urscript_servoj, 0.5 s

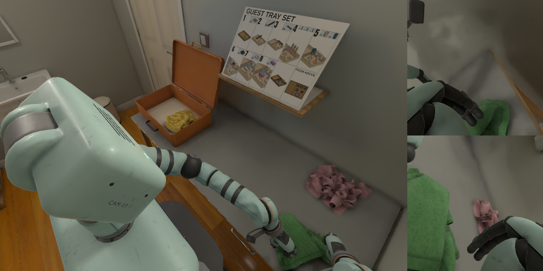R joints 5 18 14 111 63 -91 -14, 440 -330 95, 18 -12 -98, 83 56 8, 30, tips 12 18 104, 17 60 105, 3 60 105. L joints 55 -3 -70 74 59 -63 25, 334 -222 67, 0 0 -100, -25 97 0, 25, tips 13 -21 104, 18 -58 105, 3 -58 105. Torso joints 327. Base. Camera 62 -204 836, 42 55 -72, 75 -66 -7
servoj([0.0857, 0.3093, 0.2409, 1.9356, 1.1012, -1.5877, -0.2385]) # right
rq_move(160) # right
set_thumb([0.012, 0.018, 0.104]) # right
set_index([0.017, 0.060, 0.105]) # right
set_middle([0.003, 0.060, 0.105]) # right
servoj([0.9546, -0.0593, -1.2178, 1.2995, 1.0274, -1.1030, 0.4348]) # left
rq_move(176) # left
set_thumb([0.013, -0.021, 0.104]) # left
set_index([0.018, -0.058, 0.105]) # left
set_middle([0.003, -0.058, 0.105]) # left
set_torso([0.327])
set_base([0.000, 0.000, 0.0000])

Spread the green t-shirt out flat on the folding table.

servoj([0.1803, 0.3575, 0.1769, 1.7032, 1.2753, -1.6393, -0.3954]) # right
servoj([1.0386, -0.0690, -1.3520, 1.1779, 1.1672, -0.9083, 0.2466]) # left
rq_move(175) # left
